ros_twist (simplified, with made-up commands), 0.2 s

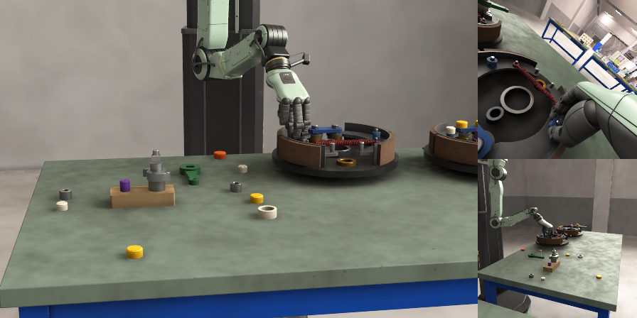R 422 223 917, 0 0 -100, 93 38 0, 12, tips 20 39 149, 31 70 150, 8 71 149, -13 51 68. Base. Camera 2291 193 1349, -96 -6 -26, -6 100 0

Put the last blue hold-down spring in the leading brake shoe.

twist: {linear: {x: 0.000, y: 0.000, z: -0.013}, angular: {x: 0.00, y: 0.00, z: 0.00}}
gripper: {position: 0.000}
thumb: {thumb_x: 0.000, thumb_y: 0.000, thumb_z: 0.000}
index: {index_x: 0.000, index_y: 0.000, index_z: 0.000}
middle: {middle_x: 0.000, middle_y: 0.000, middle_z: 0.000}
ring: {ring_x: 0.000, ring_y: 0.000, ring_z: 0.000}
cmd_vel: {linear: {x: 0.000, y: 0.000}, angular: {z: 0.00}}
